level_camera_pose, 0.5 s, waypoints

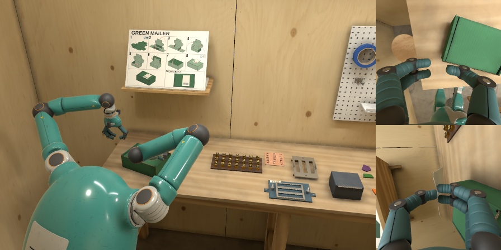R -122 878 1409, 48 34 81, -17 94 -29, 0, tips 0 -9 130, 12 5 131, -12 5 130. L -376 877 1500, 7 98 18, 95 -1 -31, 26, tips 0 22 130, 12 -21 131, -12 -21 131. Base. Camera 1863, -1 47 88, 100 2 0
R470720602548534581483594471000t500500500i500500500m500500500 L406719625507598518595499469026t500500500i500500500m500500500 B500500500

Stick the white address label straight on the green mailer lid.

R470719602549534581483594471000t500501499i500498499m500499499 L406719625507598518595499469025 B492544499
